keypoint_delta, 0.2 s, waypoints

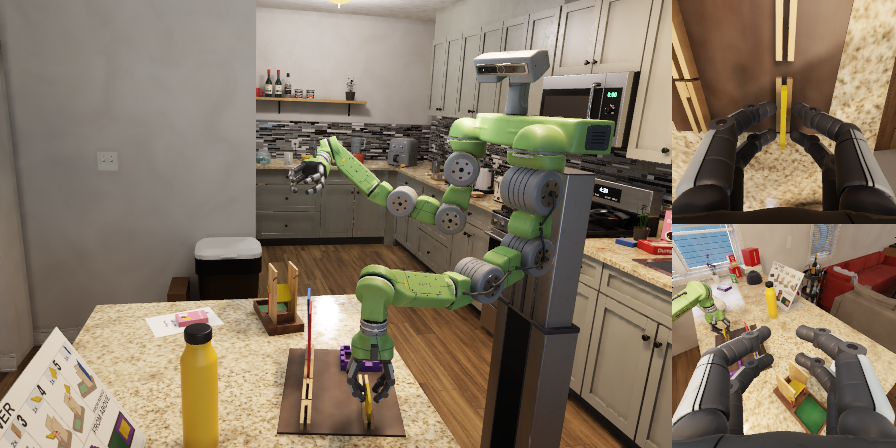R -97 260 1544, -34 37 -86, -93 1 37, 27, tips 18 -22 147, 18 21 146, -18 21 147, -18 -21 147. L 100 633 1010, 0 100 0, 100 0 2, 16, tips 19 16 146, 18 -16 146, -18 -16 146, -18 16 146. Base. Camera 1620, 1 24 97, 100 -4 0

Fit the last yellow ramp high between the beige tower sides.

R500500500504500499496500502t500500499i500500500m500501500r500500500 L499503500507500500498501500t500500501i500499501m500500501r500500500 B500500500
